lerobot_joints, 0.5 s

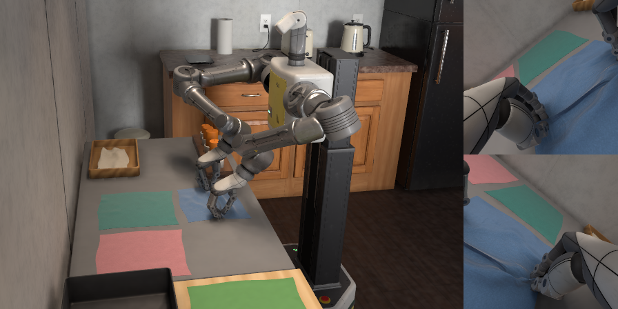R joints 93 4 -86 100 -127 94 -63, 422 182 18, 1 -1 -100, 100 0 1, 0, tips 17 40 135, 26 54 136, 10 57 137, -11 52 132. L joints 42 102 -66 139 -143 46 -103, 406 372 13, 2 0 -100, -100 0 -2, 0, tips 18 -47 130, 24 -61 132, 6 -64 133, -11 -66 131. Torso joints 640. Base. Camera 728 1896 853, -21 -90 -38, -98 21 3
{"right_j1.pos": 93.1, "right_j2.pos": 3.9, "right_j3.pos": -86.1, "right_j4.pos": 99.9, "right_j5.pos": -127.4, "right_j6.pos": 93.7, "right_j7.pos": -63.2, "right_grip.pos": 0, "right_thumb_x.pos": 16.8, "right_thumb_y.pos": 40.4, "right_thumb_z.pos": 135.3, "right_index_x.pos": 25.7, "right_index_y.pos": 53.6, "right_index_z.pos": 135.6, "right_middle_x.pos": 9.9, "right_middle_y.pos": 57.0, "right_middle_z.pos": 136.9, "right_ring_x.pos": -11.3, "right_ring_y.pos": 51.7, "right_ring_z.pos": 131.5, "left_j1.pos": 41.5, "left_j2.pos": 102.2, "left_j3.pos": -65.8, "left_j4.pos": 139.1, "left_j5.pos": -143.2, "left_j6.pos": 46.2, "left_j7.pos": -102.5, "left_grip.pos": 0, "left_thumb_x.pos": 18.4, "left_thumb_y.pos": -46.9, "left_thumb_z.pos": 129.5, "left_index_x.pos": 24.1, "left_index_y.pos": -61.3, "left_index_z.pos": 132.4, "left_middle_x.pos": 6.5, "left_middle_y.pos": -64.1, "left_middle_z.pos": 132.7, "left_ring_x.pos": -11.1, "left_ring_y.pos": -65.6, "left_ring_z.pos": 131.3, "t1.pos": 639.6, "forward.pos": 0.0, "left.pos": 0.0, "turn_left.pos": 0.0}

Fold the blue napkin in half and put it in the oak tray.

{"right_j1.pos": 93.1, "right_j2.pos": 3.8, "right_j3.pos": -86.2, "right_j4.pos": 99.9, "right_j5.pos": -127.5, "right_j6.pos": 93.7, "right_j7.pos": -63.1, "right_grip.pos": 0, "right_thumb_x.pos": 22.7, "right_thumb_y.pos": 85.3, "right_thumb_z.pos": 111.3, "right_index_x.pos": 18.2, "right_index_y.pos": 29.9, "right_index_z.pos": 123.6, "right_middle_x.pos": 5.1, "right_middle_y.pos": 41.3, "right_middle_z.pos": 128.3, "right_ring_x.pos": -11.3, "right_ring_y.pos": 51.6, "right_ring_z.pos": 131.5, "left_j1.pos": 41.8, "left_j2.pos": 101.9, "left_j3.pos": -65.8, "left_j4.pos": 138.5, "left_j5.pos": -142.3, "left_j6.pos": 46.1, "left_j7.pos": -103.3, "left_grip.pos": 1, "left_thumb_x.pos": 16.3, "left_thumb_y.pos": -44.0, "left_thumb_z.pos": 132.2, "left_index_x.pos": 24.1, "left_index_y.pos": -60.8, "left_index_z.pos": 134.4, "left_middle_x.pos": 6.5, "left_middle_y.pos": -63.1, "left_middle_z.pos": 134.4, "left_ring_x.pos": -11.1, "left_ring_y.pos": -61.6, "left_ring_z.pos": 131.4, "t1.pos": 639.6, "forward.pos": 0.0, "left.pos": 0.0, "turn_left.pos": 0.0}
